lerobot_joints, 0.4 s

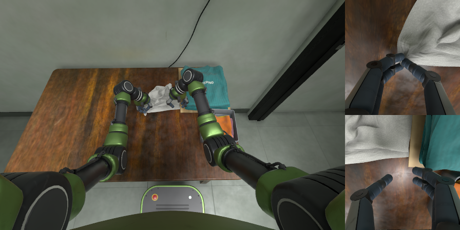R joints -14 26 74 38 -94 99, 607 -30 88, 4 -3 -100, 16 -99 3, 40, tips 0 -29 145, 12 28 147, -12 28 147. L joints 2 20 74 39 -86 98, 609 169 32, 3 1 -100, 19 -98 0, 0, tips 0 7 145, 12 -5 147, -12 -4 147. Torso joints 620. Base. Head 0 60. Camera 101 0 859, 50 0 -87, 0 -100 0
{"right_j1.pos": -13.5, "right_j2.pos": 26.0, "right_j3.pos": 74.1, "right_j4.pos": 37.9, "right_j5.pos": -93.8, "right_j6.pos": 98.5, "right_grip.pos": 32, "right_thumb_x.pos": 0.0, "right_thumb_y.pos": -29.1, "right_thumb_z.pos": 145.3, "right_index_x.pos": 11.5, "right_index_y.pos": 27.8, "right_index_z.pos": 146.7, "right_middle_x.pos": -11.5, "right_middle_y.pos": 28.1, "right_middle_z.pos": 146.6, "left_j1.pos": 1.8, "left_j2.pos": 19.7, "left_j3.pos": 74.1, "left_j4.pos": 39.2, "left_j5.pos": -85.7, "left_j6.pos": 98.1, "left_grip.pos": 0, "left_thumb_x.pos": 0.0, "left_thumb_y.pos": 7.0, "left_thumb_z.pos": 145.3, "left_index_x.pos": 11.5, "left_index_y.pos": -4.6, "left_index_z.pos": 146.7, "left_middle_x.pos": -11.5, "left_middle_y.pos": -3.7, "left_middle_z.pos": 146.9, "t1.pos": 620.2, "forward.pos": 0.0, "left.pos": 0.0, "turn_left.pos": 0.0, "pan.pos": 0.0, "tilt.pos": 60.1}

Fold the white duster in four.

{"right_j1.pos": -15.2, "right_j2.pos": 29.2, "right_j3.pos": 67.3, "right_j4.pos": 38.3, "right_j5.pos": -90.7, "right_j6.pos": 96.8, "right_grip.pos": 32, "right_thumb_x.pos": 0.0, "right_thumb_y.pos": -29.2, "right_thumb_z.pos": 145.2, "right_index_x.pos": 11.5, "right_index_y.pos": 27.9, "right_index_z.pos": 146.7, "right_middle_x.pos": -11.5, "right_middle_y.pos": 28.2, "right_middle_z.pos": 146.5, "left_j1.pos": 5.4, "left_j2.pos": 17.8, "left_j3.pos": 76.8, "left_j4.pos": 39.5, "left_j5.pos": -87.9, "left_j6.pos": 95.9, "left_grip.pos": 0, "left_thumb_x.pos": 0.0, "left_thumb_y.pos": -5.0, "left_thumb_z.pos": 139.7, "left_index_x.pos": 11.5, "left_index_y.pos": 4.0, "left_index_z.pos": 142.8, "left_middle_x.pos": -11.5, "left_middle_y.pos": 6.4, "left_middle_z.pos": 142.3, "t1.pos": 620.2, "forward.pos": 0.1, "left.pos": 0.2, "turn_left.pos": 0.0, "pan.pos": 0.1, "tilt.pos": 60.1}
